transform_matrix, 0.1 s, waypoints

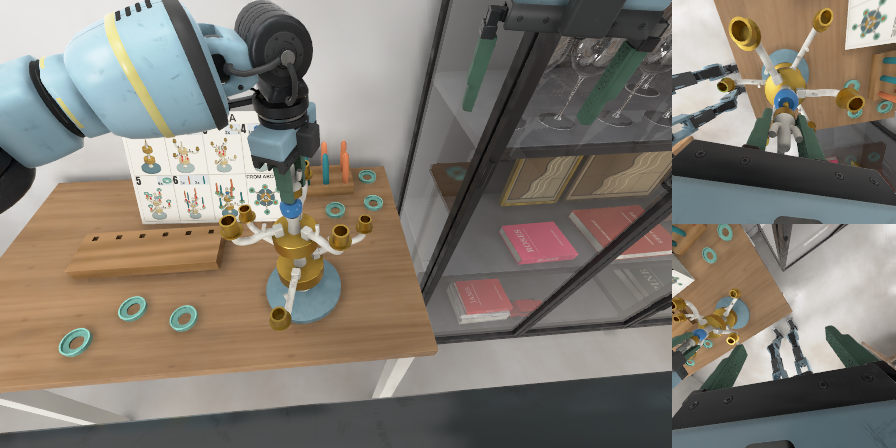R 430 -240 502, 0 -1 -100, -33 -94 1, 110. L 503 33 335, -1 0 -100, 91 -42 -1, 33. Base. Camera 133 -6 664, 65 -5 -75, -8 -100 0
right matrix: 0.944 -0.330 -0.001 0.430 -0.330 -0.944 -0.008 -0.240 0.002 0.008 -1.000 0.502; gripper: 0.110
left matrix: 0.419 0.908 -0.007 0.503 0.908 -0.419 0.001 0.033 -0.002 -0.007 -1.000 0.335; gripper: 0.033
base: 0.000 0.000 0.000

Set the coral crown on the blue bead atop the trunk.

right matrix: 0.945 -0.327 0.002 0.431 -0.327 -0.945 -0.012 -0.241 0.005 0.011 -1.000 0.502
left matrix: 0.418 0.908 -0.007 0.504 0.908 -0.418 0.002 0.035 -0.002 -0.007 -1.000 0.336; gripper: 0.000
